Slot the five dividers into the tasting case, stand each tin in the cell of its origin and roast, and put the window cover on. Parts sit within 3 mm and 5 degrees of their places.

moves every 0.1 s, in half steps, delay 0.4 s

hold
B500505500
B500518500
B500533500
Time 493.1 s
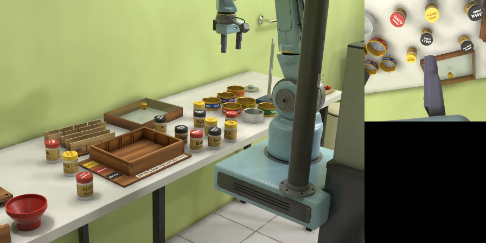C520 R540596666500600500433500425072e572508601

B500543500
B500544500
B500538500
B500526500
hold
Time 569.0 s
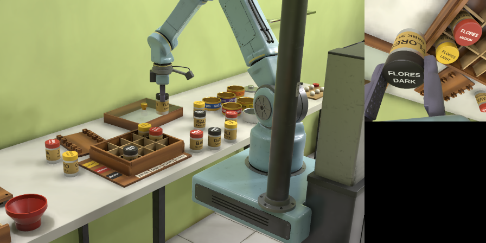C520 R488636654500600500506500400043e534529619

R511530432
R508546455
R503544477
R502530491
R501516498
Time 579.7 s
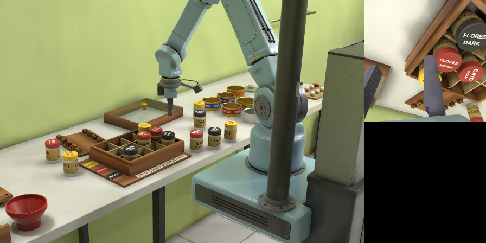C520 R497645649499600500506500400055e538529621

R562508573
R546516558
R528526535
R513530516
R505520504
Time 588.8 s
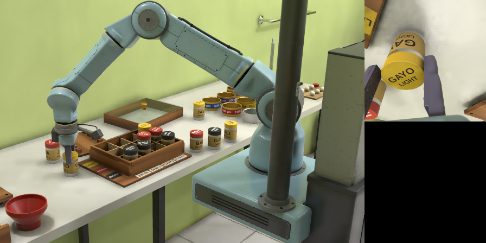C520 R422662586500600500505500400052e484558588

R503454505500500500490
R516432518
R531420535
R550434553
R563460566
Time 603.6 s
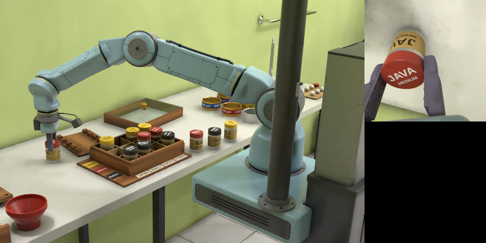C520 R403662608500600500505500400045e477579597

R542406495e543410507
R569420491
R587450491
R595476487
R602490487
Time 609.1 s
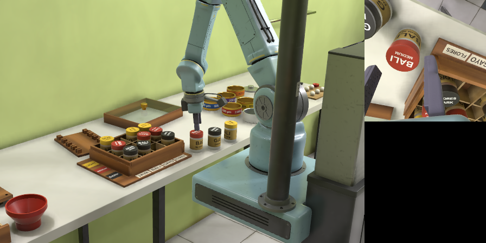C520 R517654631510599499488500401056e535525614

hold
hold
R500500500500500500488
hold
hold
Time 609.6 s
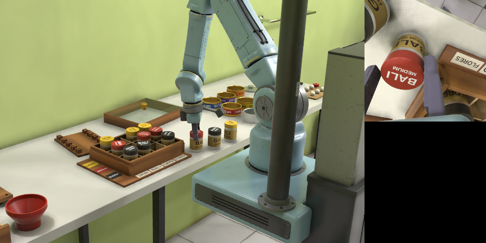C520 R517662633510599498488500401056e528532620

hold
R500496500500500500490
R500480500500500500490
R498458499502500501490
R491432495
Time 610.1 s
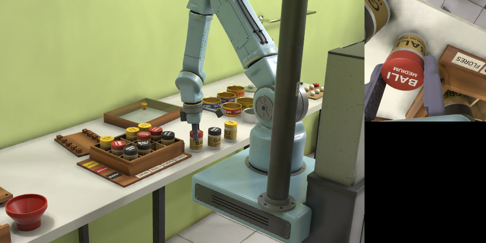C520 R516662634510599498488500401045e528533620

R479416491500498500500
R458420485498496499500
R439436477498494499500
R421458470500492500500
R415480465500492500500
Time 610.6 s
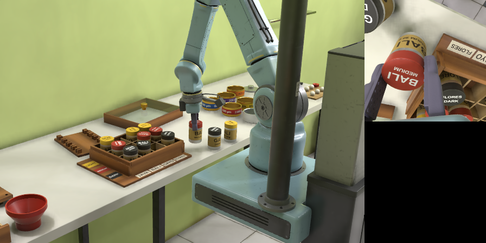C520 R515651633510600499488500401043e534526615

R408494464500492500500e460514496
R406498463500490500500e456520498
R409500466500490500500
R409500463500492500500
R414500467500492500500
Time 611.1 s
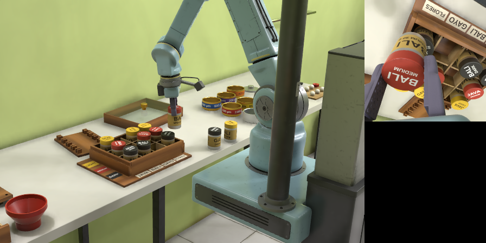C520 R496638625511599500495500400043e534520604

R424504470499492502500
R446518477
R469530488500498500500
R485534496
R496528499
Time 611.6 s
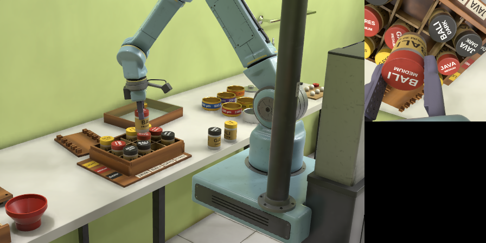C520 R471638615511599500504500400043e521526602

R502516501
hold
R500500500
hold
R500502500
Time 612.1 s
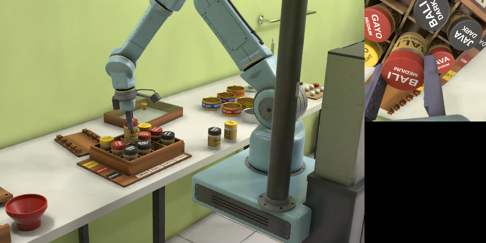C520 R465646612511599500505500400043e513533603

R500516500
R501536498
R501554498
R502560501
R502548501
R500530500502500501511
hold
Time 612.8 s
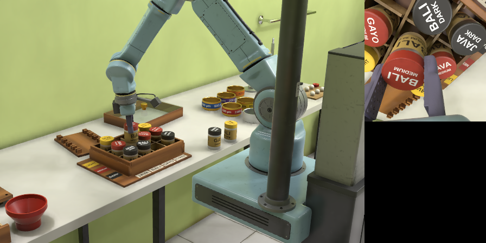C520 R465650612511599500505500400043e510535604

R500504500
hold
R500496500
R501480496
R504462495
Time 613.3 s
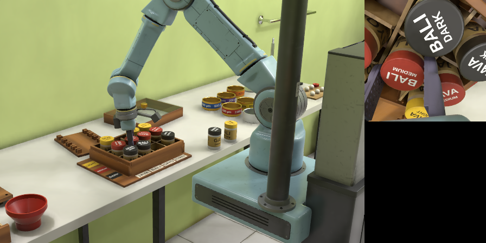C520 R465661612510599501505500400052e504541606

R517442501
R535434510498504499500
R562450522498508499500
R585476532498510499500
R596492536500510497500
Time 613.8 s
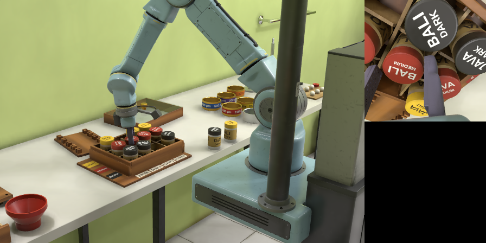C520 R466656612510599501505500400055e507538605

R601498537501510498500
R601500537500512500500
R599500536498512499500
R601500537500512497500
R599500536500510497500
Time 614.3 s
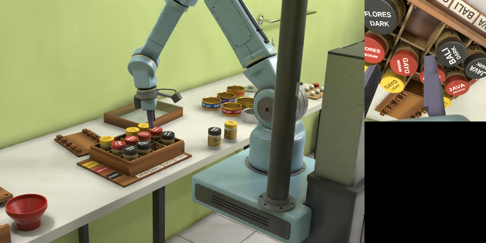C520 R484646619511599500498500400055e522527605

R601500537500510497500
R598500538500510497500
R583508531501510498500
R565516524501508498500
R540524514
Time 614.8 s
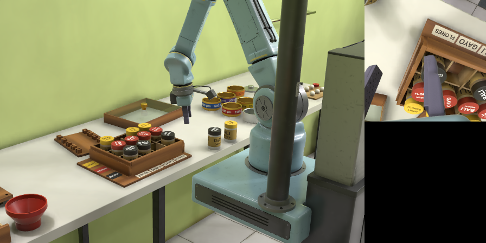C520 R511646629512599498487500401055e537522610

R518528507
R504518501
hold
R500500500500502500500
hold
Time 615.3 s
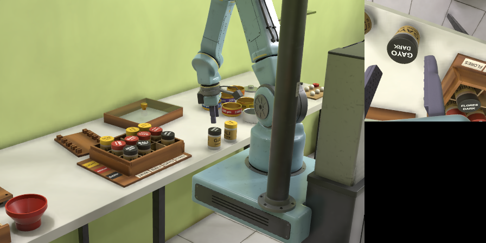C520 R532649637513599497480500402055e545523615

R499502502
R496514505
R494528511
R496538512
R498544509
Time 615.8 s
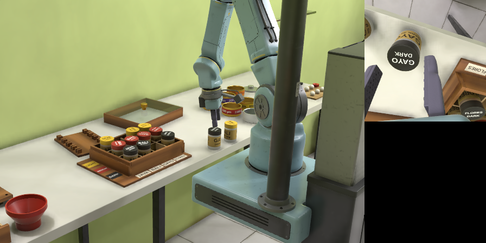C520 R532651637513599497479500402055e544524617

R499536507
R502520507
R502508504
hold
hold
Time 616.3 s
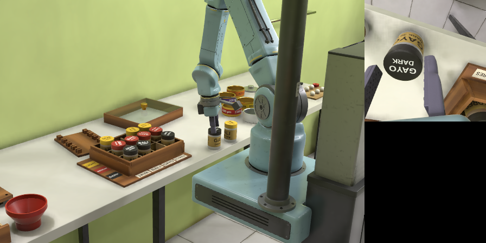C520 R531659639513599497479500402055e538530623

R500500500500500500489
hold
hold
hold
R500494500500500500490
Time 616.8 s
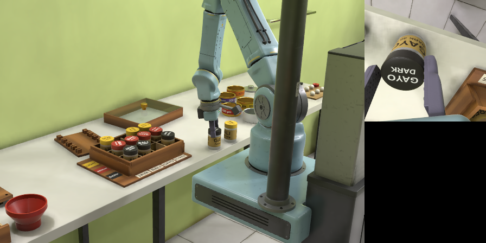C520 R532662640513599497479500402055e537532625

R500474500500500500490
R497450497500498500490
R486424492
R473408483500496500500
R449418471500492500500
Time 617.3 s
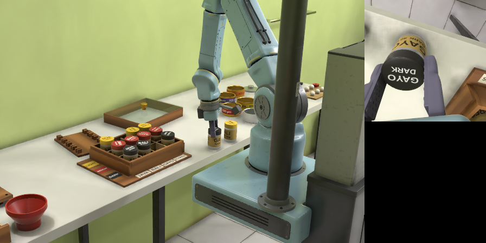C520 R532662640513599497479500402044e537532625

R426442461500488500500
R411470454500486500500
R408488449500484500500
R406498448500484500500
R405500446498486499500
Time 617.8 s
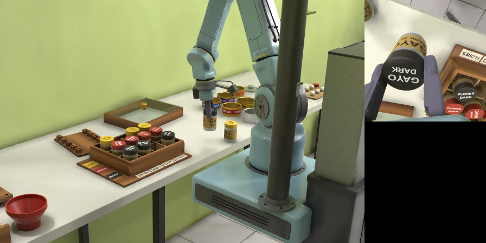C520 R525642637513599498483501401043e546520610

R408500449499486502500
R414502454499486502500
R434514465500490500500
R458528479500494500500e461524510
R480534489e472522516
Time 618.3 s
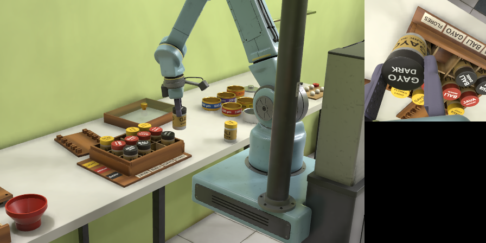C520 R500638622514599500497500400043e534520603

R494532498
R500520500
hold
hold
hold
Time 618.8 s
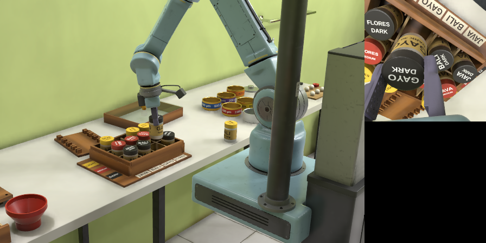C520 R484643614514599501505500400043e523525603

R500518500
R500538500
R500554500
R500558500
R500548500
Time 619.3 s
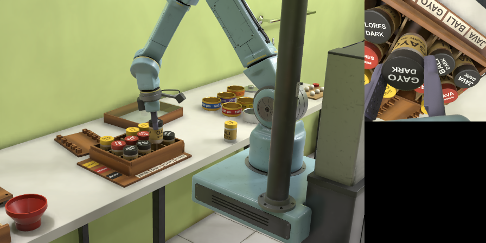C520 R484646614514599501505500400043e522527604

R500530500500500500512
R503514500
hold
hold
R500496500
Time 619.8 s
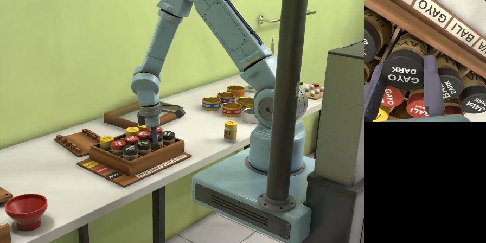C520 R484659614514599500505500400043e513535607

R500480497
R504458495
R516440505502502501500
R535436520502504501500
R560454538500506503500
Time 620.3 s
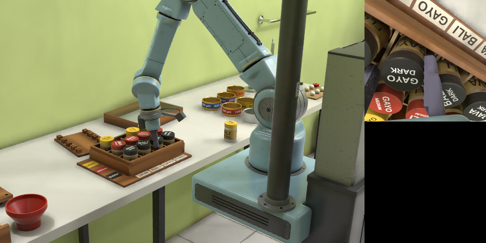C520 R485660614514599500505500400056e512536608

R581476552500510503500
R592494558500510503500
R592500558500510503500
R592500558500512503500
R592500561500512503500
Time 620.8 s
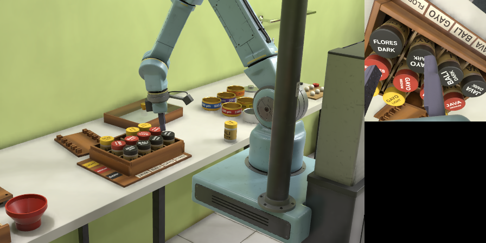C520 R492647618512599501502501400056e526525605

R593500560500512503500
R593500560499510504500
R592500558501510506500
R590500560502510504500
R580506551500510503500
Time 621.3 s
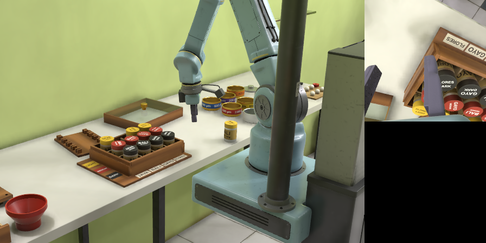C520 R517646634509600500492501400056e542522612

R563516540499508502500
R538526526500504500500
R516528513
R503518503
hold
